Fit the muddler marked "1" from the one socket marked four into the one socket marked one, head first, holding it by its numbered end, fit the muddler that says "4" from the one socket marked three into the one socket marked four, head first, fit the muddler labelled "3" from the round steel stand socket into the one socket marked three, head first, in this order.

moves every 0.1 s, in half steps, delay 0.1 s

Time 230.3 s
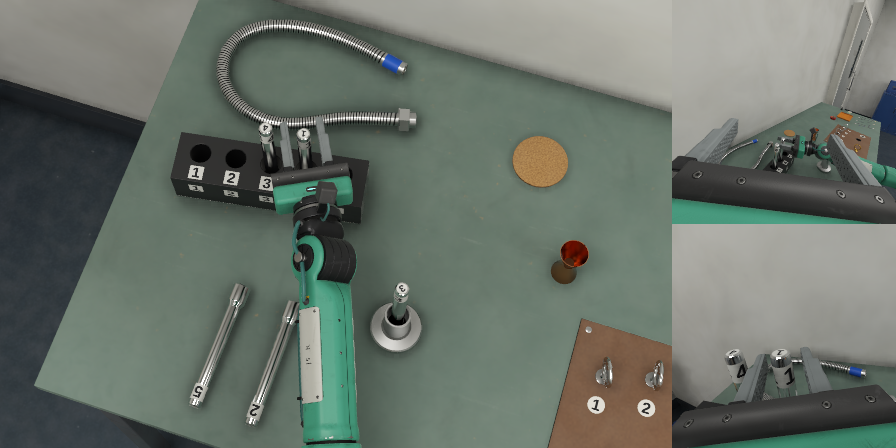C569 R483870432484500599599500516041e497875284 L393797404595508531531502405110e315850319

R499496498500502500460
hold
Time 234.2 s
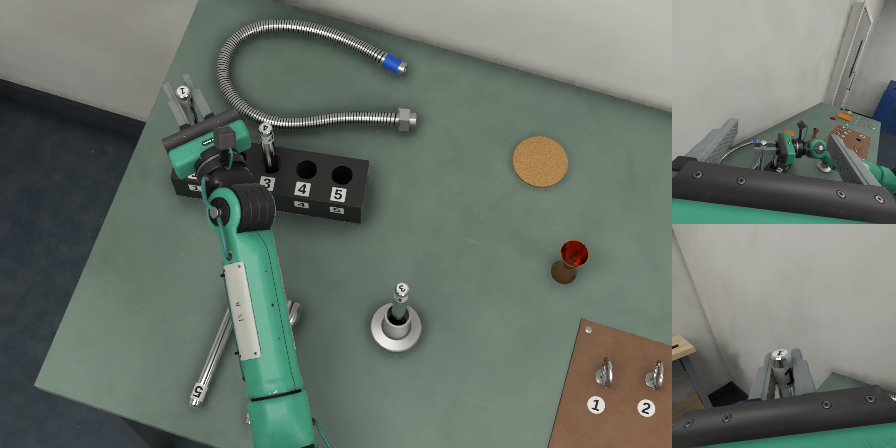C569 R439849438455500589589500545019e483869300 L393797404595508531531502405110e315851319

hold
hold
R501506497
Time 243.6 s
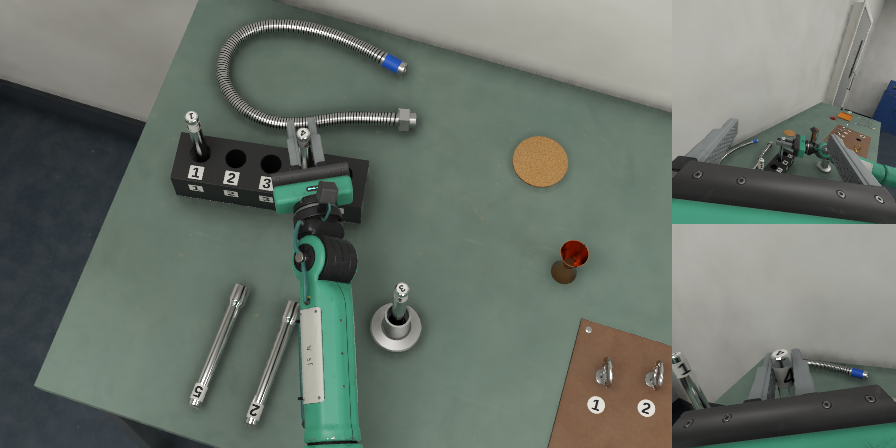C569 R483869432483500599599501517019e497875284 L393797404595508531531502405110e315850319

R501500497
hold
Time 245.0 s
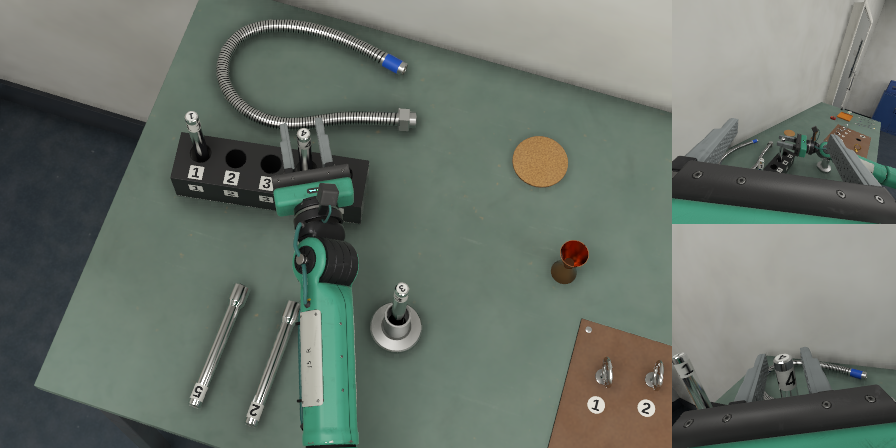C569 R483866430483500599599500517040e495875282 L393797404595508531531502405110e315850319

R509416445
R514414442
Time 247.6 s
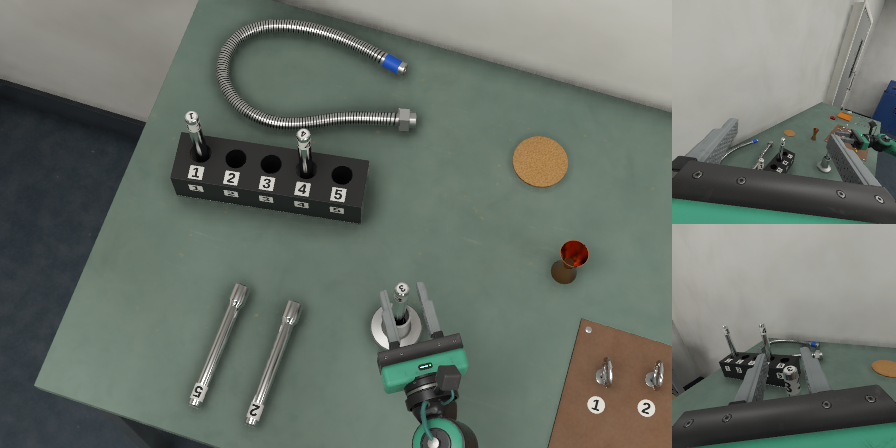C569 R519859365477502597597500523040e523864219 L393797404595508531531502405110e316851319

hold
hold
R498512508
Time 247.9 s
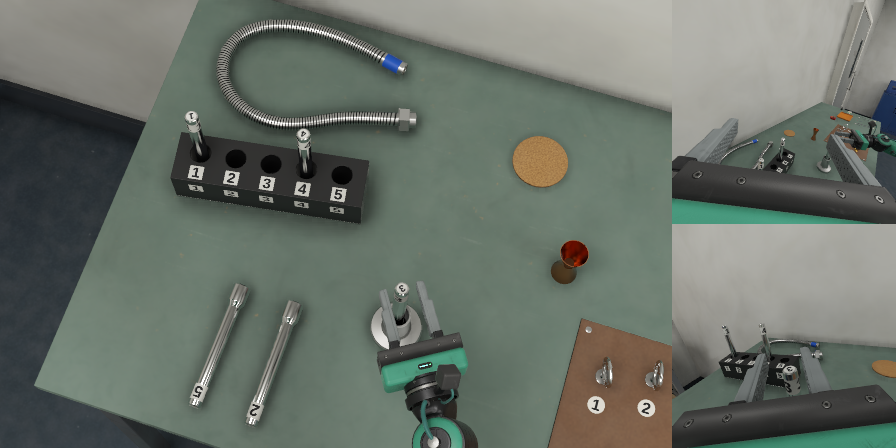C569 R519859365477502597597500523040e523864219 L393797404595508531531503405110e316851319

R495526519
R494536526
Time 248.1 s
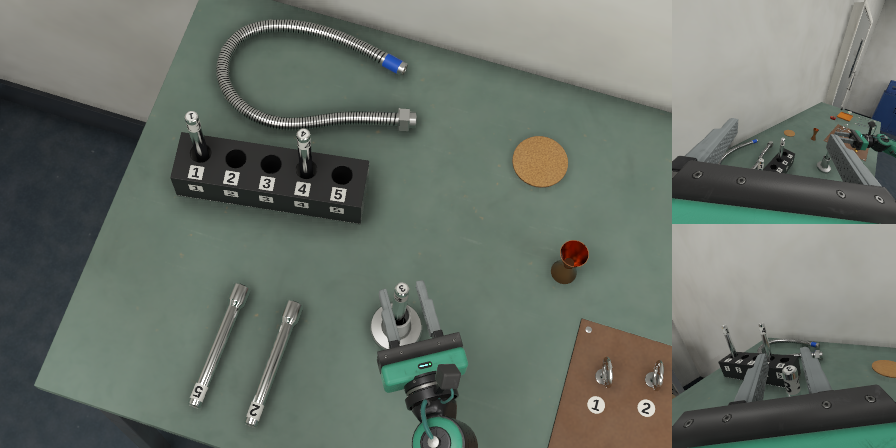C569 R518860366477502597597500523040e522865220 L393797404595508531531503405110e316851319

R493538529500498500500
R494532526
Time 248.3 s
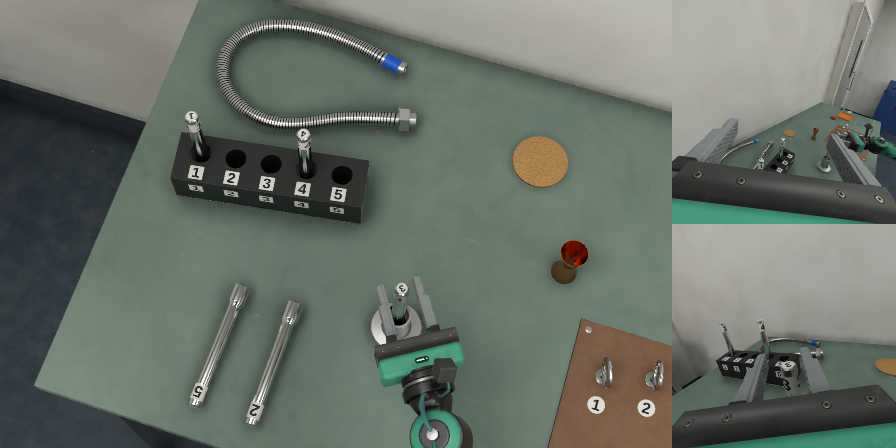C569 R518864369477501597597500523040e520867223 L393797404595508531531503405110e316851319

R496524518
R498514508
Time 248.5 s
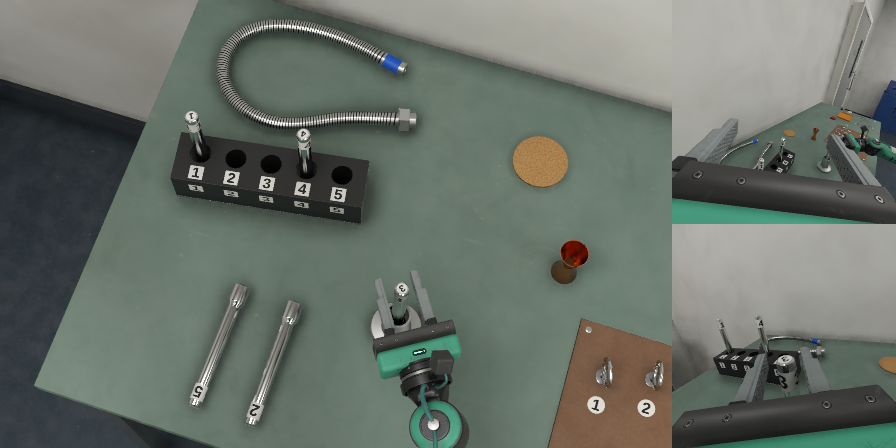C569 R517868372476501597597500524040e518869227 L393797404595508531531502405110e316851319

hold
hold
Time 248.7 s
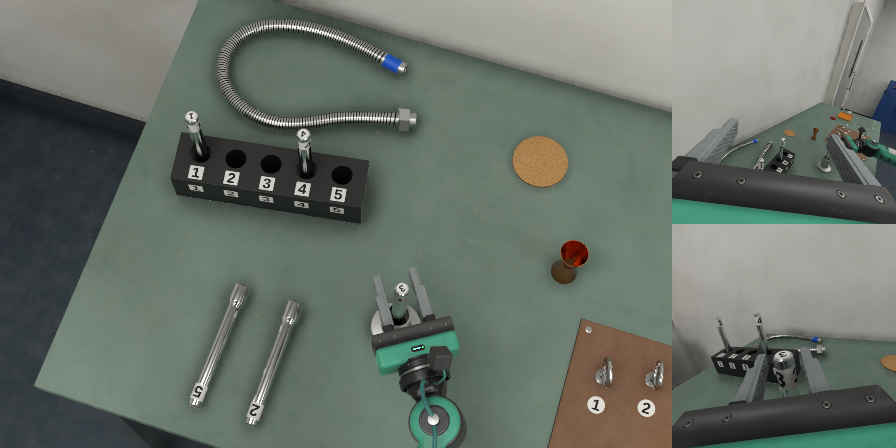C569 R517870373476501597597500524040e517870228 L393797404595508531531502405110e316851319

R501498497500500500460
R501498497
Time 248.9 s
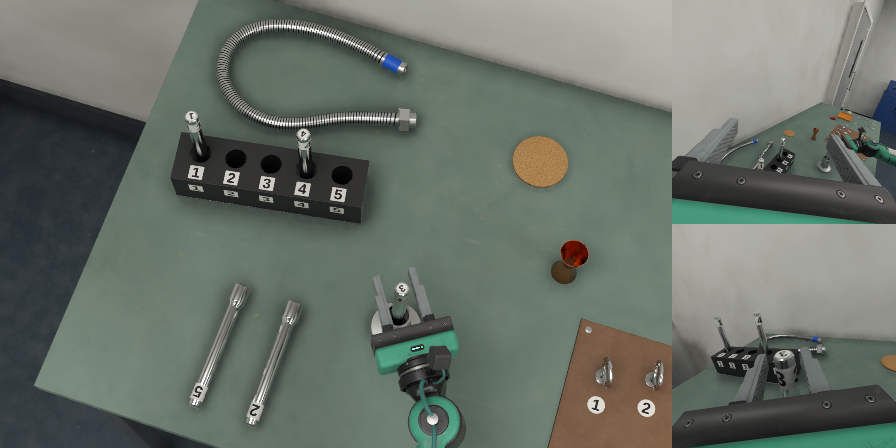C569 R517870373476501597597500524040e517870228 L393797404595508531531503405110e316851319

hold
hold
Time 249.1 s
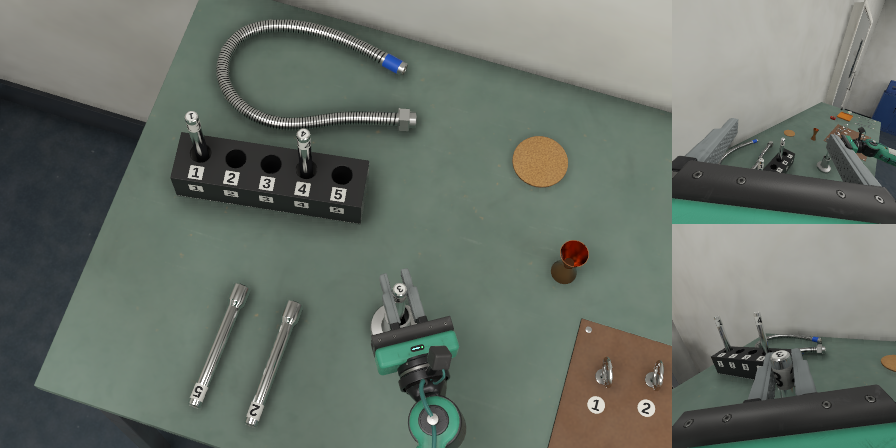C569 R517870373476502597597500524019e517869228 L393797404595508531531502405110e316851319

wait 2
R501478497
R501456497
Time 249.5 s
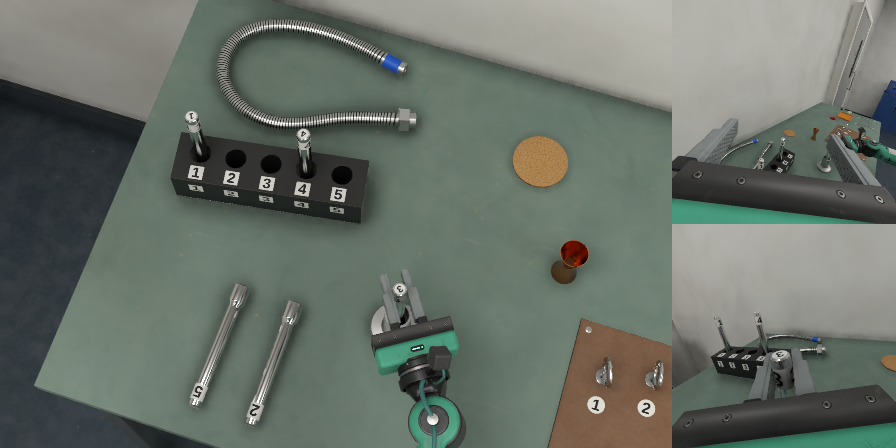C569 R517870373476501597597500524019e517869228 L393797404595508531531502405110e316851319

R501436497e553482501
R501424497e535490506
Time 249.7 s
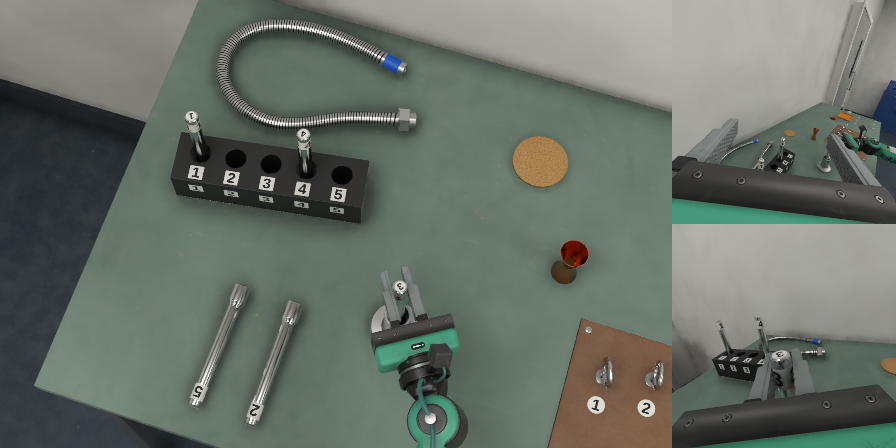C569 R517866373476502597597500524019e522868227 L393797404595508531531502405110e316851319

R499420498
R496420502
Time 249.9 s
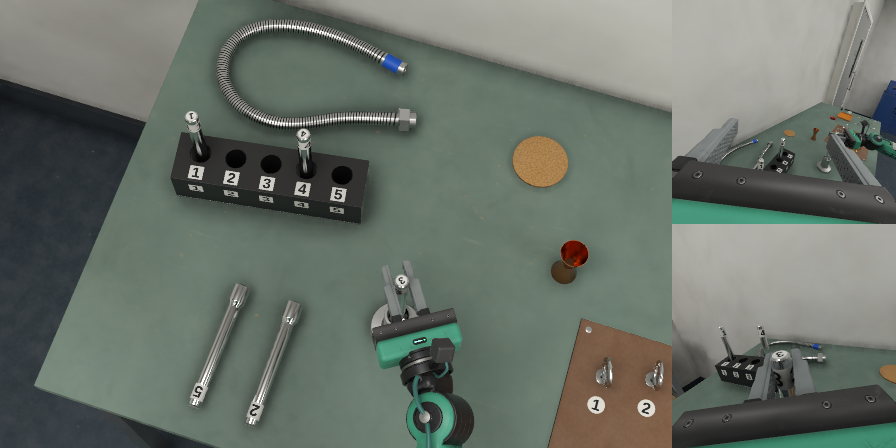C569 R517858373476502597597500524019e526866228 L393797404595508531531503405110e316851319

R487424514
R474432528501502502500
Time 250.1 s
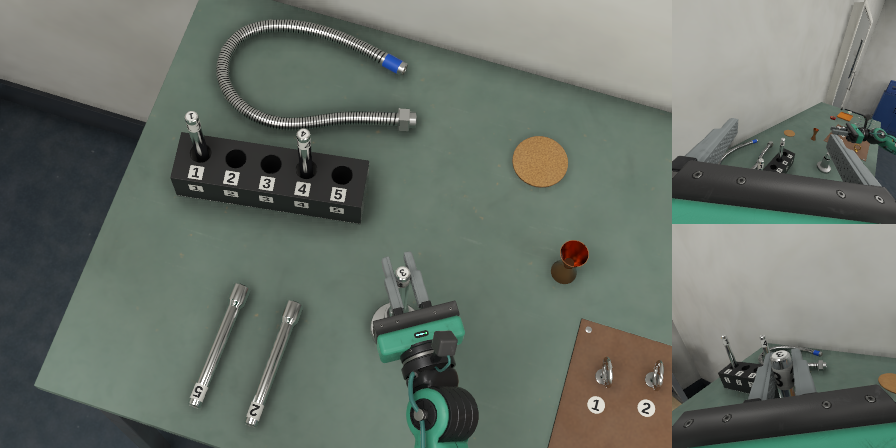C569 R517850373476502597597500524019e524868229 L393797404595508531531503405110e316851319

R457454547
R443478561500502500500
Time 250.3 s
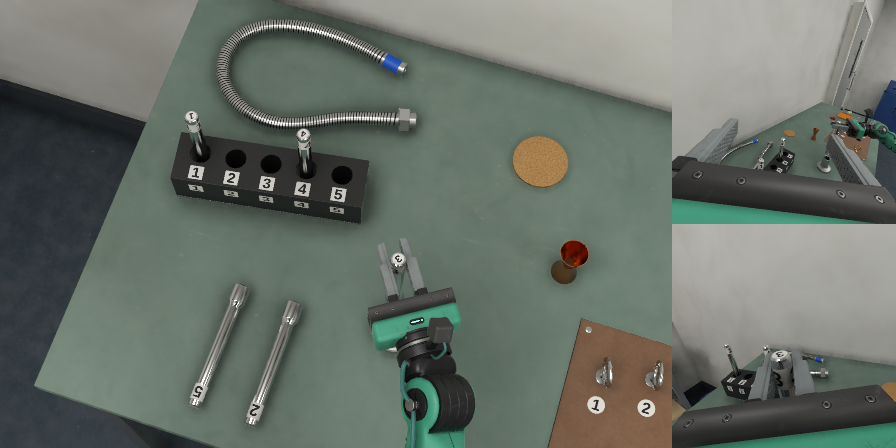C569 R514842376476502597597500524019e519871236 L393797404595508531531503405110e316851319

R433492573
R431498577500502500500
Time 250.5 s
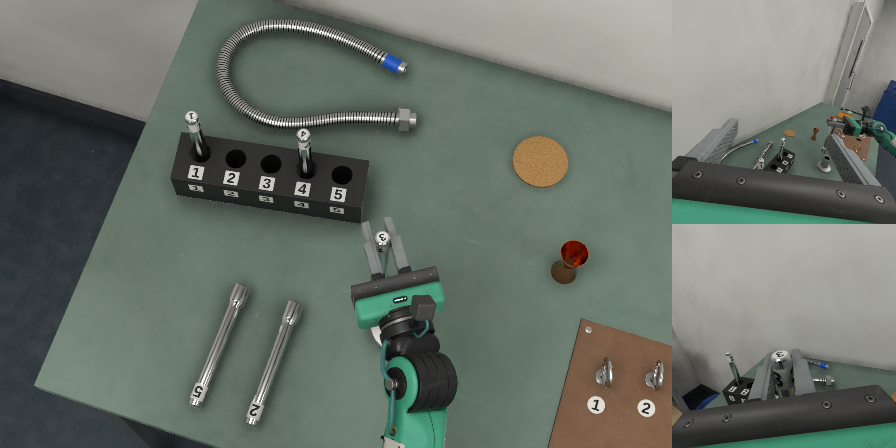C569 R508840383477502597597500523019e511875245 L393797404595508531531503405110e316851319

R429498578
R428498576500502500500
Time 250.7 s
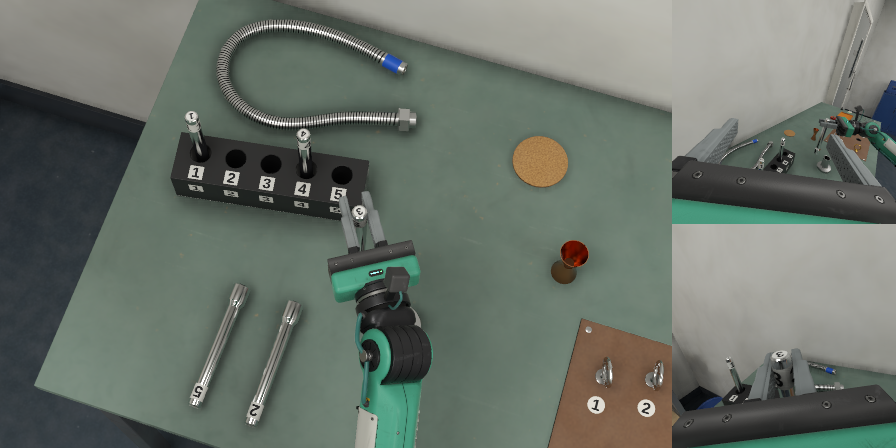C569 R501840392478502597597500522019e503877255 L393797404595508531531502405110e316851319

R428498576500504500500
R429498578
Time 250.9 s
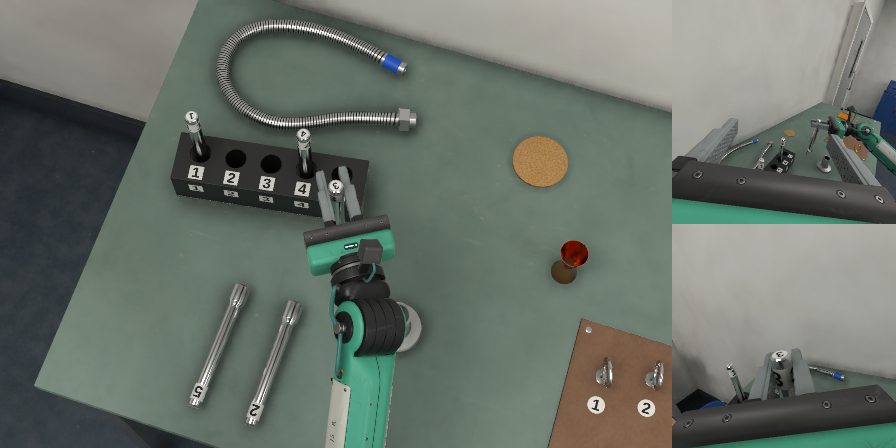C569 R493840401478502598598500522019e495878264 L393797404595508531531502405110e315851319

R429498578
R432498579500502500500
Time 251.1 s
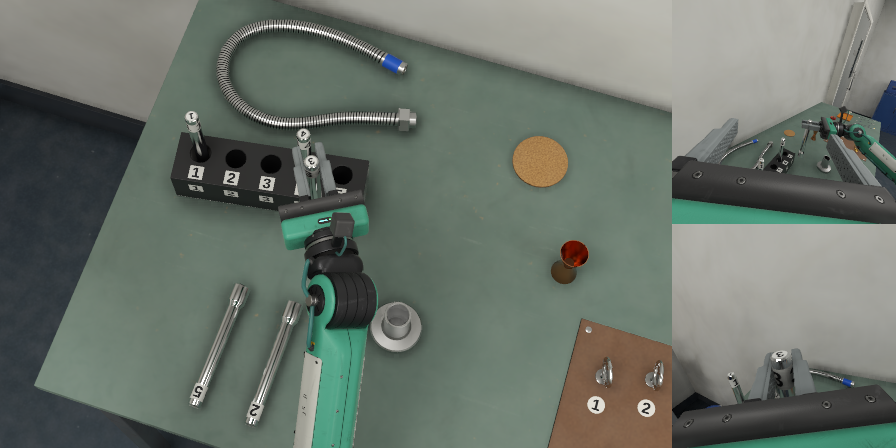C569 R485840410479501598598500521019e486877272 L393797404595508531531502405110e315851319

R441500579e459478571
R451504573500502500500e493480566
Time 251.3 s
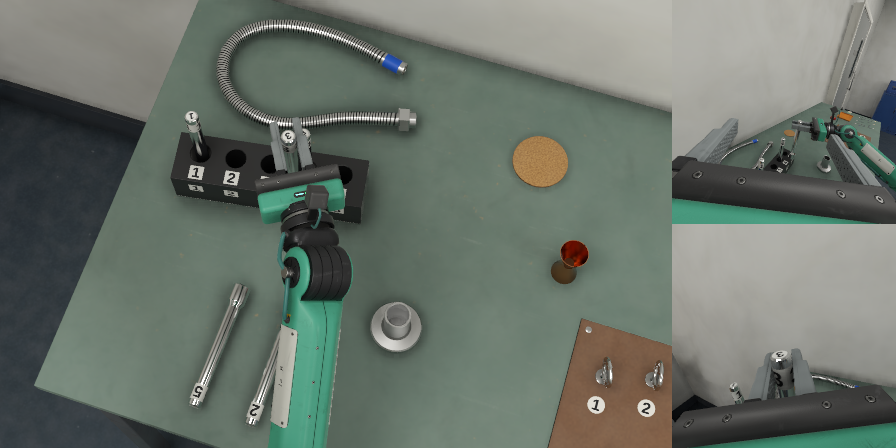C569 R478839419480501598598500520019e479875280 L393797404595508531531502405110e315851319

R467520557e508486548
R481538540498502501500e507492530
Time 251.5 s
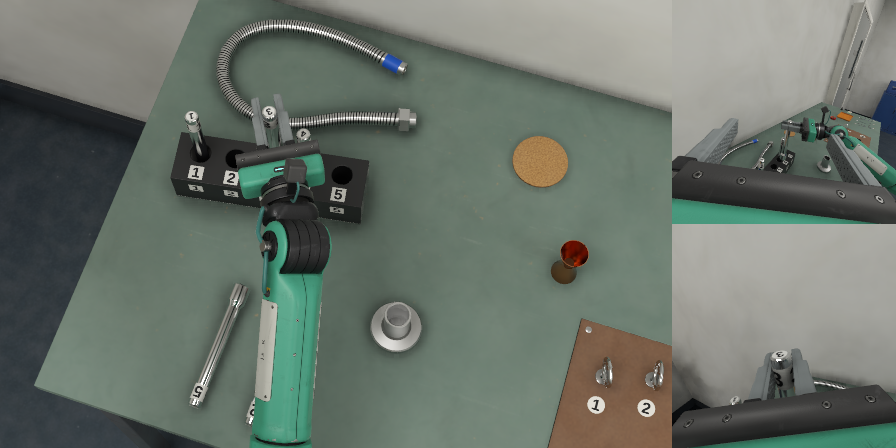C569 R472840428480501598598500520019e478873287 L392797404595508531531502405110e315850319

R493544520e509498513
R500538504
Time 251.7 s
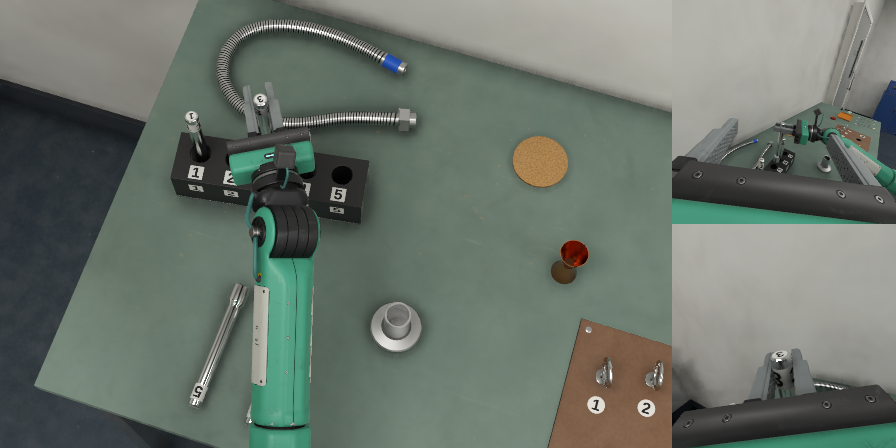C569 R469843433481501598598500519019e479872290 L393797404595508531531502405110e315850319

R503522496500500500500
hold
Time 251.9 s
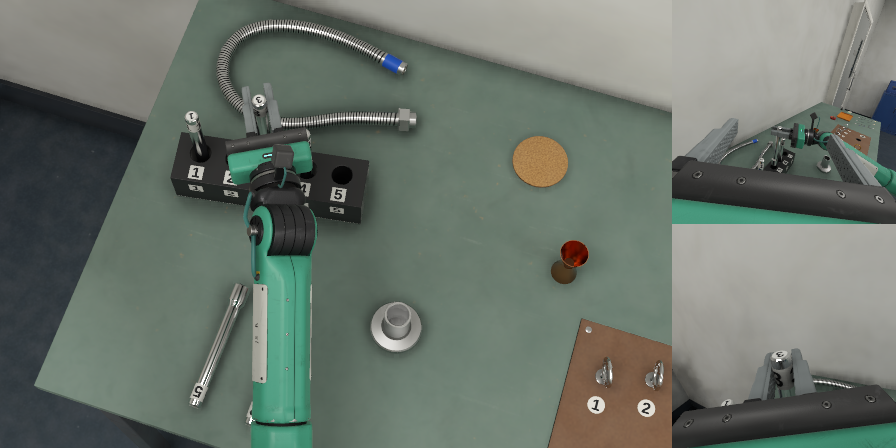C569 R468848434481502598598500519019e480872290 L393797404595508531531502405110e315851319

hold
hold
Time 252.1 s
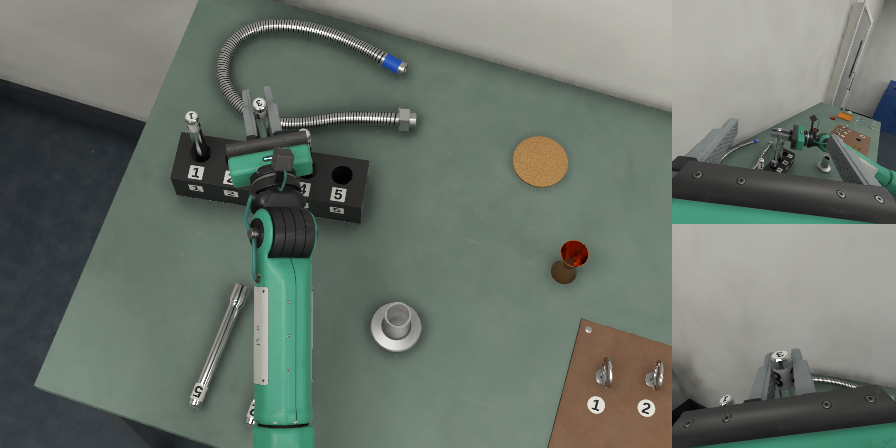C569 R468849434481502598598500519019e480873290 L393797404595508531531502405110e315850319

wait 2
R505496497
hold
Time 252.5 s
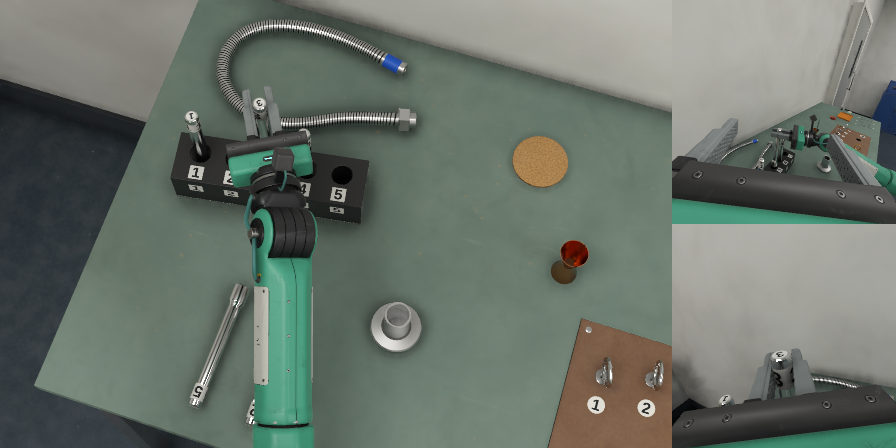C569 R468849434481502598598500519019e480873290 L392797404595508531531502405110e315850319

hold
hold
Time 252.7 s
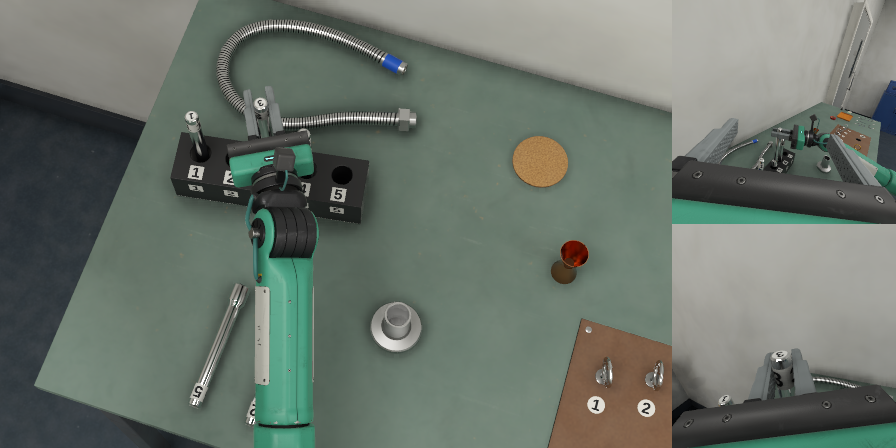C569 R469849434481502598598500519019e481873290 L393797404595508531531502405110e315850319

R501506497
R499516498e496500500
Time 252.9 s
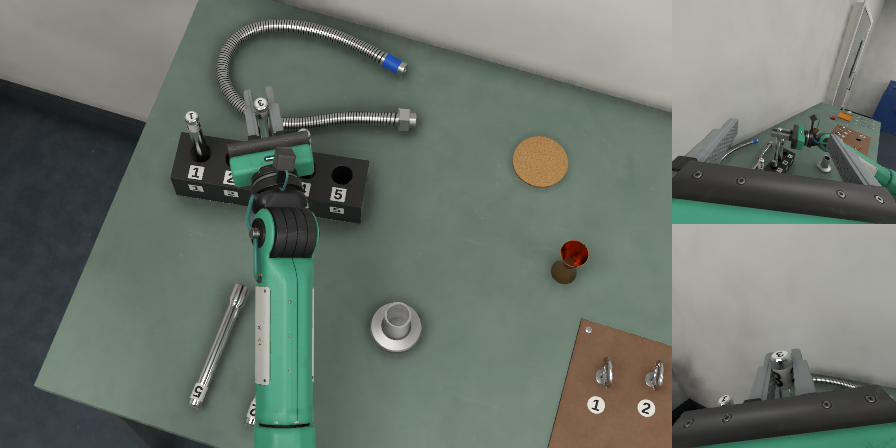C569 R469849434481501598598500519019e481873290 L393797404595508531531502405110e315850319

R501520497e493500499
R501522497e497500499
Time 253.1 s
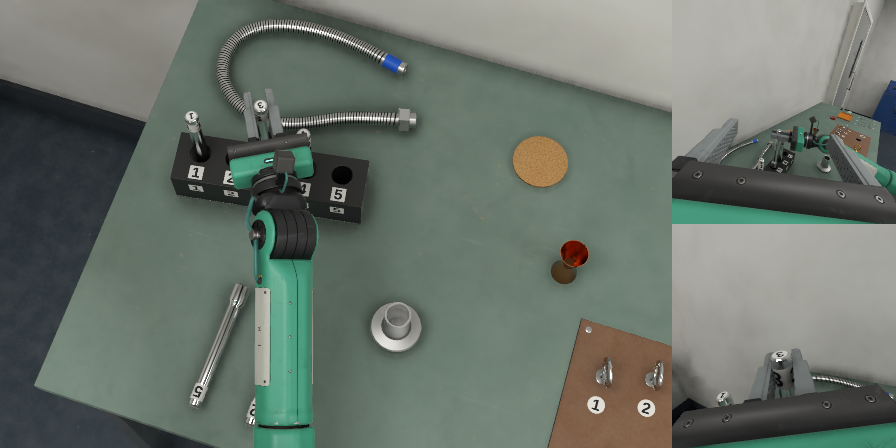C569 R469851434481501598598500519019e480873290 L393797404595508531531502405110e315851319

R502526499
R502534499
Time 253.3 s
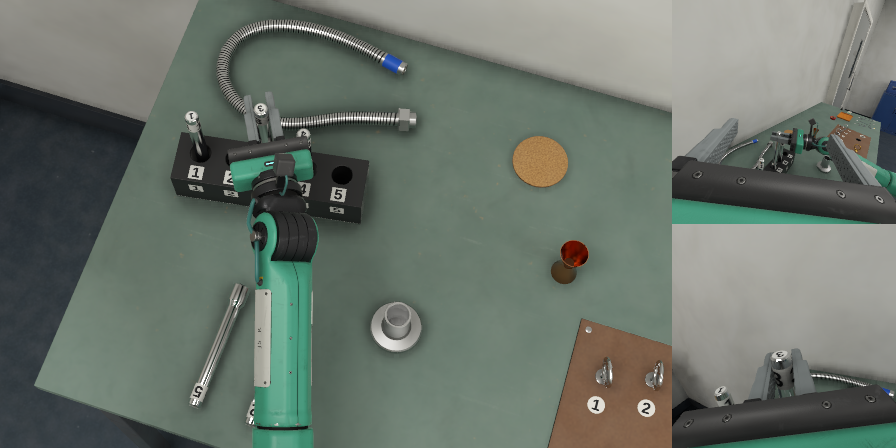C569 R468854434481501598598500519019e480873289 L392797404595508531531502405110e315851319

R503544496
R503552496e519502497
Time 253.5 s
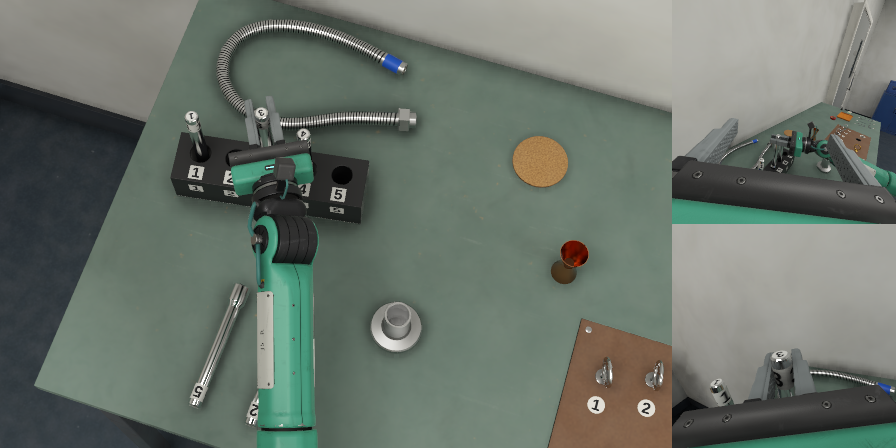C569 R468858434481501598598500519019e482873289 L392797404595508531531502405110e315851319

R503548496
R501536497
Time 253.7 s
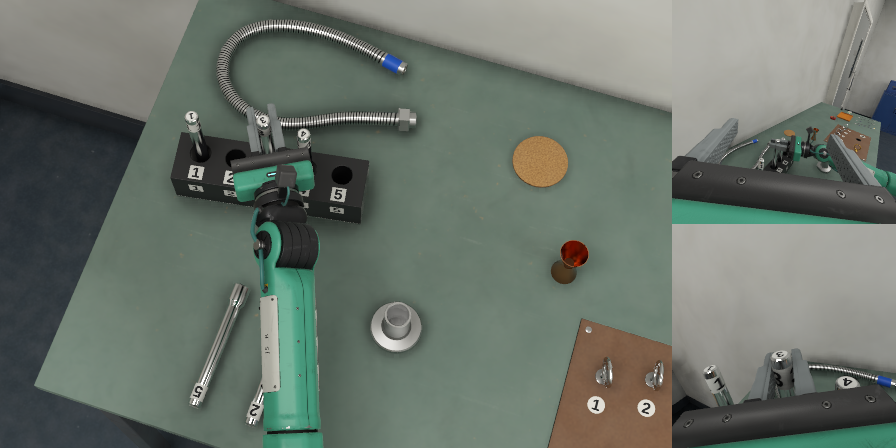C569 R468864434481501598598500519019e484874288 L393797404595508531531502405110e315850319

R503524496
R503512496
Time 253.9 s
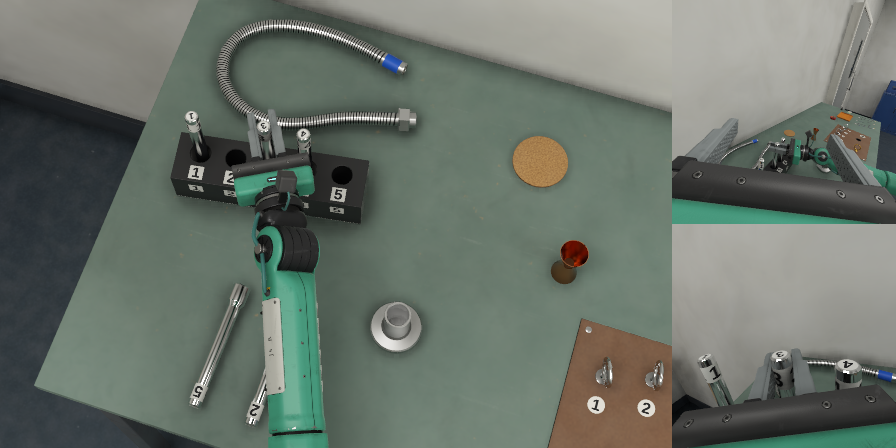C569 R468868434481501598598500519019e487874287 L392797404595508531531502405110e315850319

R501504497
R502500499
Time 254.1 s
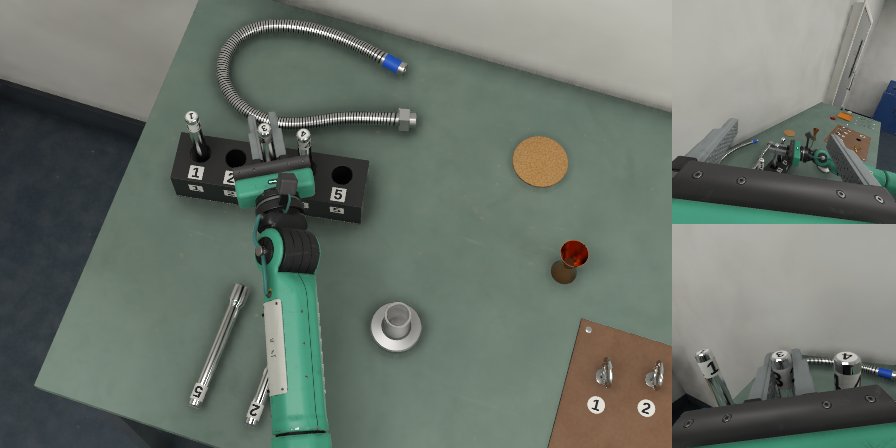C569 R468869434481501598598500519019e488874287 L393797404595508531531502405110e315850319

hold
hold
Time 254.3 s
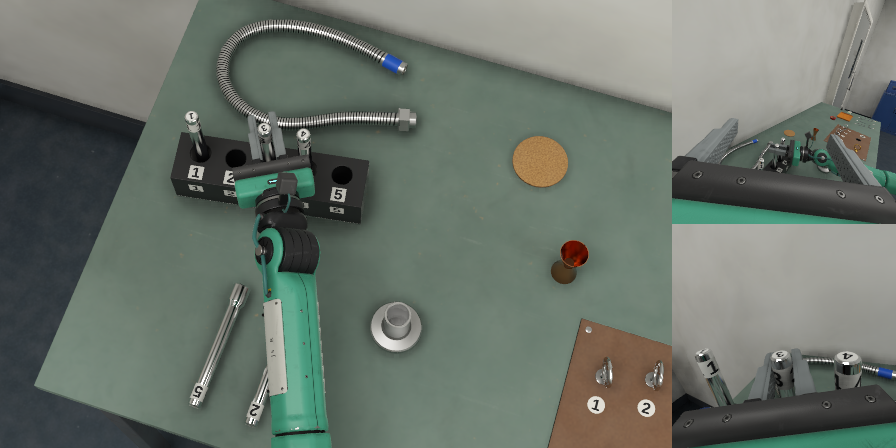C569 R468869434481502598598500519019e488874288 L392797404595508531531503405110e315850319

R501498497500500500521
hold
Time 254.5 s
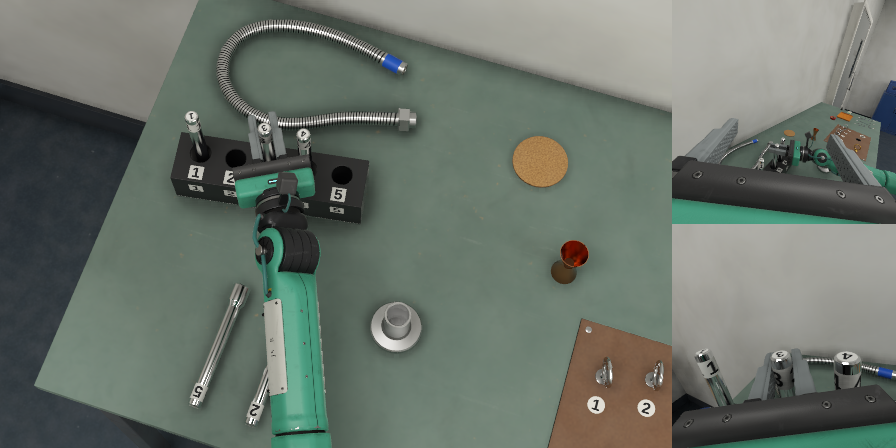C569 R468869434481502598598500519019e488874288 L392797404595508531531502405110e315850319

hold
hold
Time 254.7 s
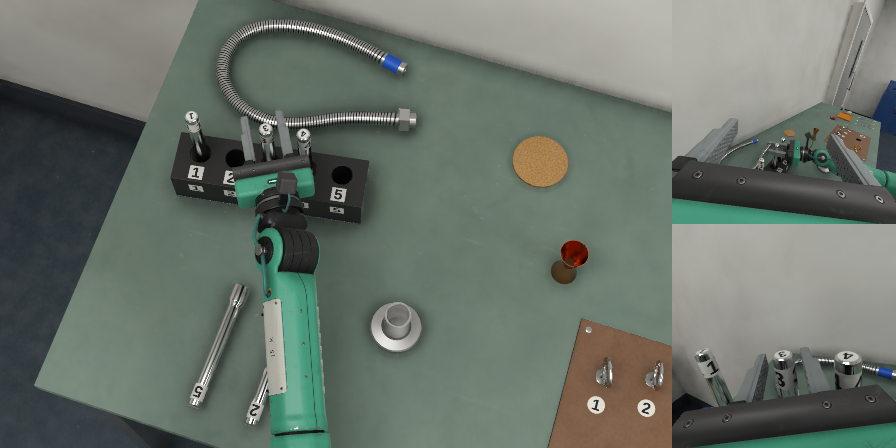C569 R468869434481502598598500519040e488874287 L393797404595508531531502405110e315850319

R503496496
R505488484
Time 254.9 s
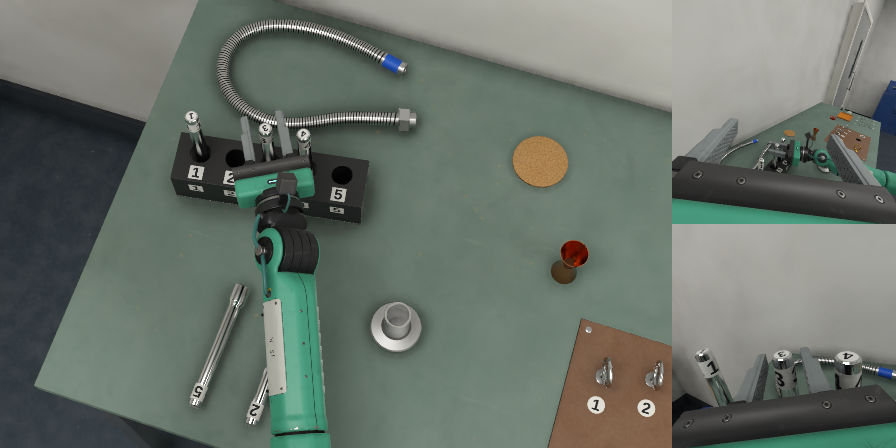C569 R468869434481502598598500519040e488874287 L393797404595508531531502405110e315850319

R508476468
R509460447
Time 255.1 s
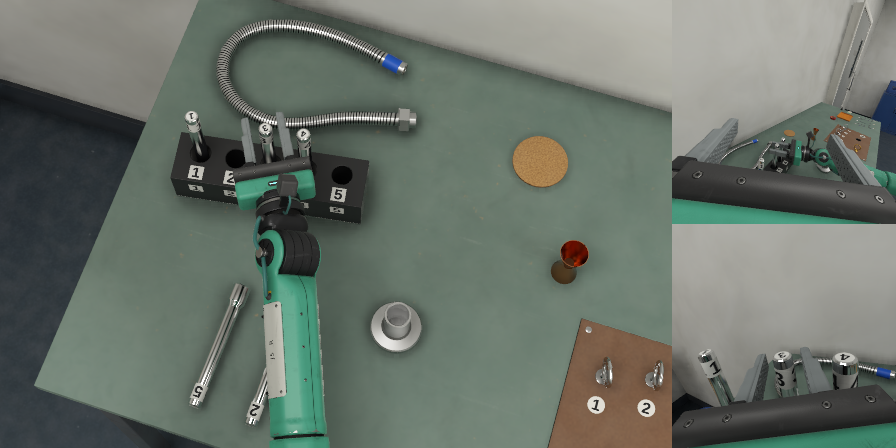C569 R469868432481502598598500519040e487874286 L393797404595508531531502405110e315850319

R512450431500500500509
R516452418
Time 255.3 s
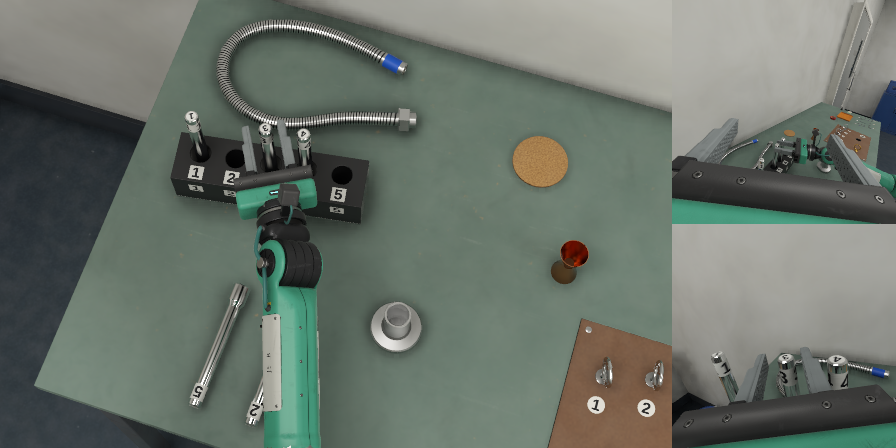C569 R470863426481502598598500519040e484875282 L393797404595508531531502405110e315850319

R518458412502500499530
R516464413
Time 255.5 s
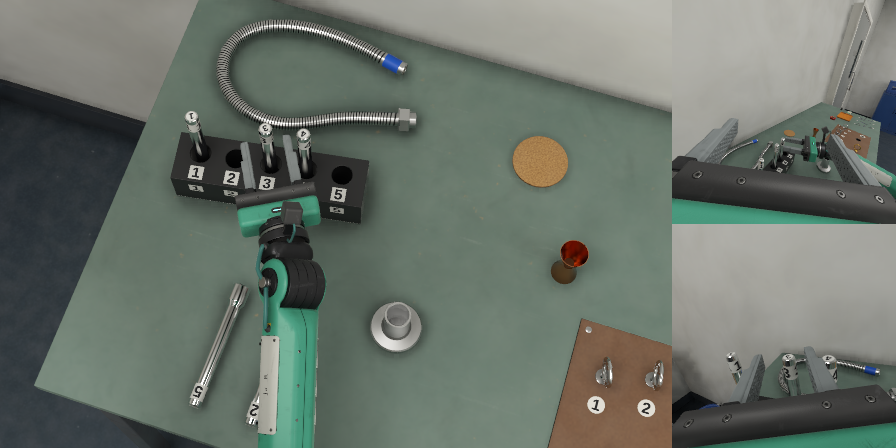C569 R472859417481502598598500519059e480876274 L392797404595508531531502405110e315850319

R516468421501500502510
R513476440
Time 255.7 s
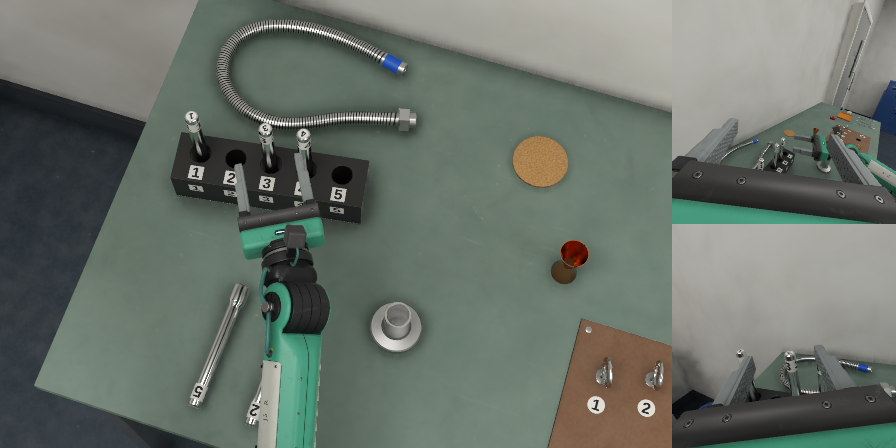C569 R473855408482502598598500518080e479877266 L393797404595508531531502405110e316850319

R508486461
R504494482
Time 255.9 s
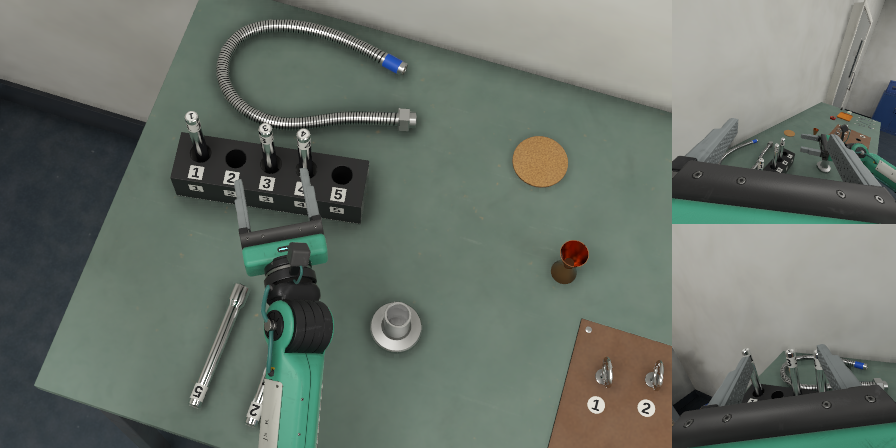C569 R475853402482502598598500518080e477877260 L393797404595508531531503405110e316850319

hold
R502498499
